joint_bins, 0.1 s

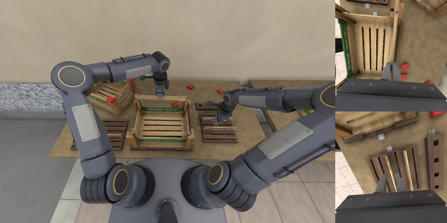R joints 28 26 20 114 -41 45 -60, 399 -294 114, 0 1 -100, 98 -18 0, 24. L joints 3 50 46 82 -52 82 -36, 501 47 220, 0 4 -100, 100 0 0, 5. Torso joints 535. Base. Camera 44 0 746, 56 1 -83, 1 -100 0

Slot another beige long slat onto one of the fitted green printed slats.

132 129 129 127 127 128 116 55 127 130 127 127 127 127 129 0 128 128 128 128
